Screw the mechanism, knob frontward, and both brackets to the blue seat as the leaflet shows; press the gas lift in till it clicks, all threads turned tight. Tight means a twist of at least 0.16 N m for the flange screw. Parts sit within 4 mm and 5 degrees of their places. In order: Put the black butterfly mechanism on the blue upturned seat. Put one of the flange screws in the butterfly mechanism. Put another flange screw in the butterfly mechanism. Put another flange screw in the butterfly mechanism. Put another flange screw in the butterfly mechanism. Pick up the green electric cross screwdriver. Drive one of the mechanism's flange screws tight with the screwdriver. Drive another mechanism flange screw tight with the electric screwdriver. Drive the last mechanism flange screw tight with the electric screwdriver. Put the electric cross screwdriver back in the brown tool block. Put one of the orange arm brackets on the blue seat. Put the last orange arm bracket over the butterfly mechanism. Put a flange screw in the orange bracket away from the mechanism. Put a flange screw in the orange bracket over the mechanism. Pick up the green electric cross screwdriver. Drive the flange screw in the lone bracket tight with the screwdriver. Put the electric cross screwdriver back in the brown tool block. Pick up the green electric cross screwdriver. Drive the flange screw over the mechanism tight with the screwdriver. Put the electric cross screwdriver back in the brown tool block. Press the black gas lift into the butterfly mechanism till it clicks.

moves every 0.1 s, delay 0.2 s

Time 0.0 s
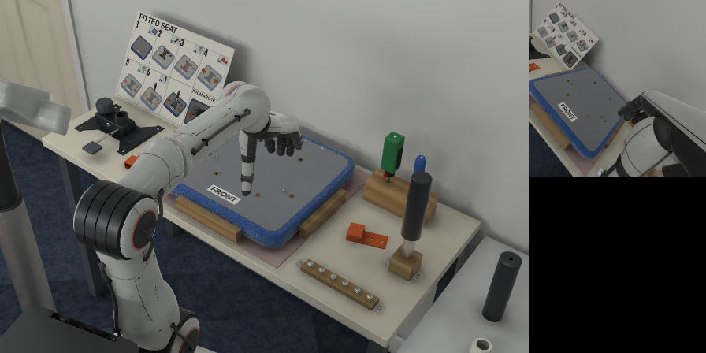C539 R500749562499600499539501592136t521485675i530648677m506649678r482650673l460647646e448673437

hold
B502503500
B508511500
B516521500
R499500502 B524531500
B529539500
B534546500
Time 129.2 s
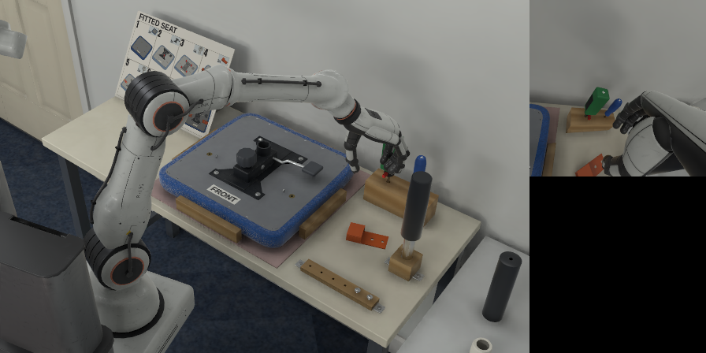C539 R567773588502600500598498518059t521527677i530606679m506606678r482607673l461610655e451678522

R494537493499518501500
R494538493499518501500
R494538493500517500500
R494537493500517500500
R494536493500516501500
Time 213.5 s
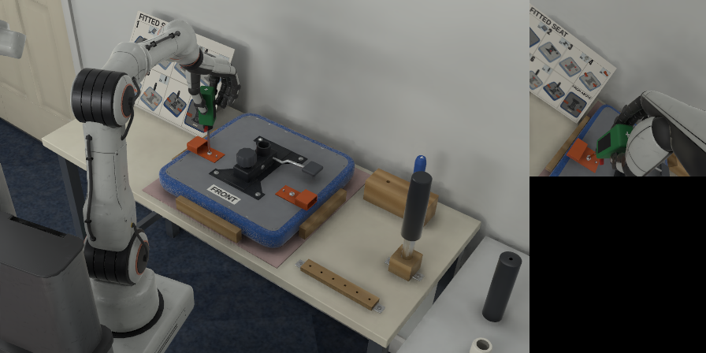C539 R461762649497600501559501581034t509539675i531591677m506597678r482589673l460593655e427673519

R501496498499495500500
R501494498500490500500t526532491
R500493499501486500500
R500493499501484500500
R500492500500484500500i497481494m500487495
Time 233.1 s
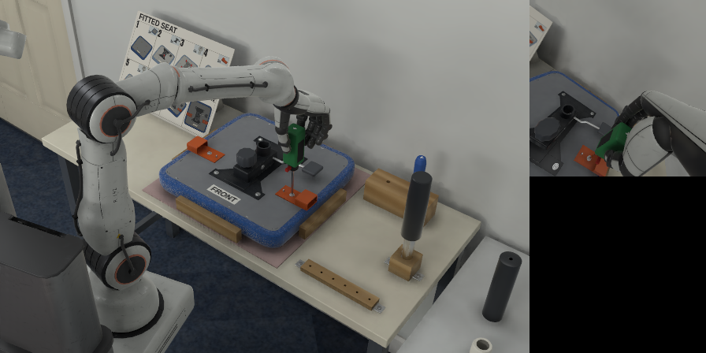C539 R520761603497600501561501579036t522537676i530594679m506594678r482586673l461589655e429672508

hold
R500505500
hold
hold
hold
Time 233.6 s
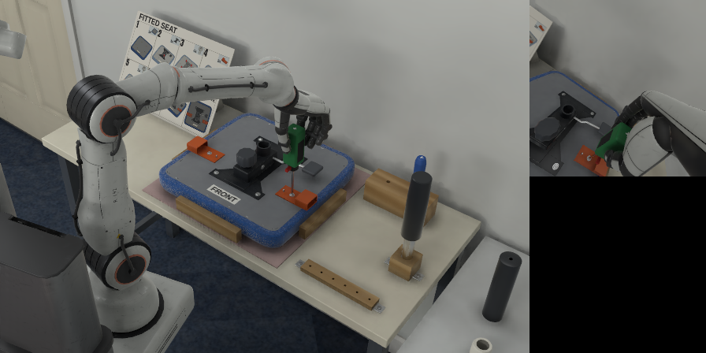C539 R520761604497600501561501579036t522537676i530594679m506594678r482586673l461589655e429672508

hold
hold
R499504499
hold
hold
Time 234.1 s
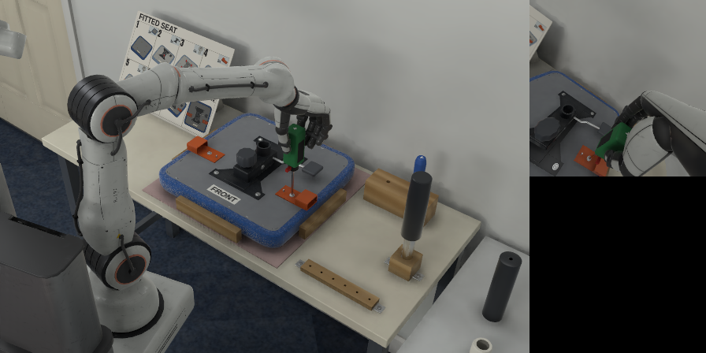C539 R520761604497600501561501579036t522537676i530594679m506594678r482586673l461589655e429672508

hold
hold
hold
hold
hold
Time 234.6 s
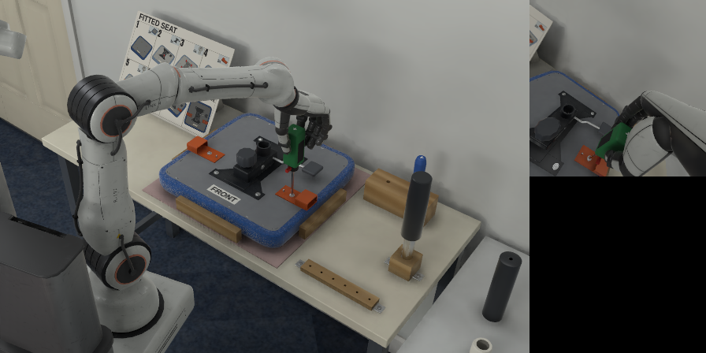C539 R520761604497600501561501579036t521537676i530594679m506595678r482586673l461589655e429672508

hold
hold
Rt509532491m500486495
Rt512533491
hold
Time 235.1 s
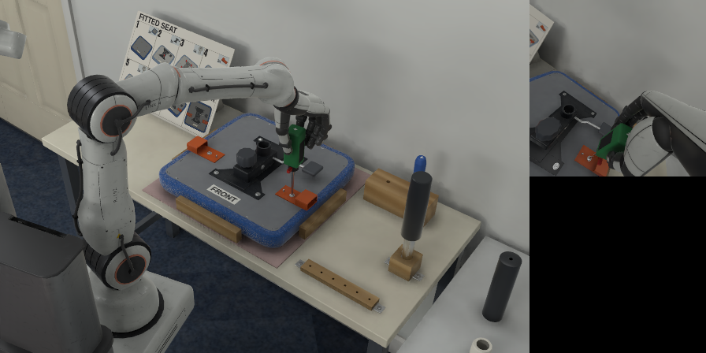C539 R520761604497600501560501580036t515537676i530592679m506597678r482586673l461589655e429672508

Rt517534490i499481494
hold
Rt520535490
hold
hold
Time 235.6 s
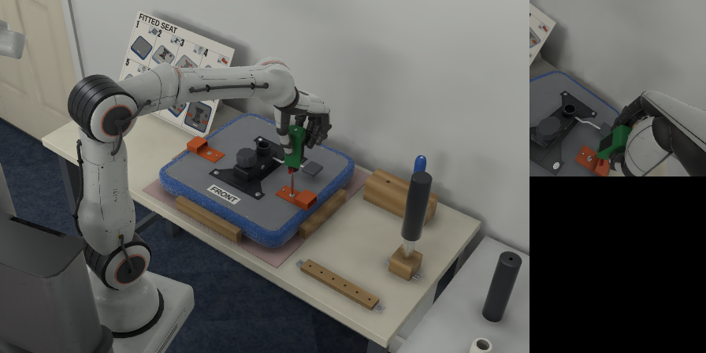C539 R520761604497600501559501581036t513536676i531590678m506597678r482586673l461589655e429672508

R500499499500500501500t521535490
R500496499500498500500
R500495499500495500500t522536489
R500494499500492500500
R500493499500491500500i498480493
R499492499500491499500
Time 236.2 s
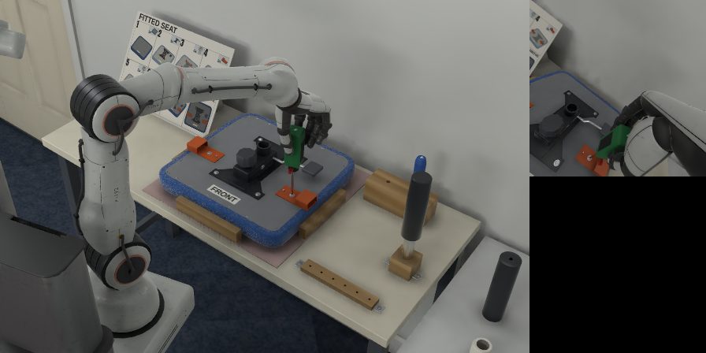C539 R520761603496600500550502587036t518536677i531591679m506595678r482586673l461589655e431672510

R499492499500493499500
R499492500500495500500
R499492500500496500500t512535488i498477492m500489495
R499492499500497500500t501535489i499478493m500491497
R499492499501499500500
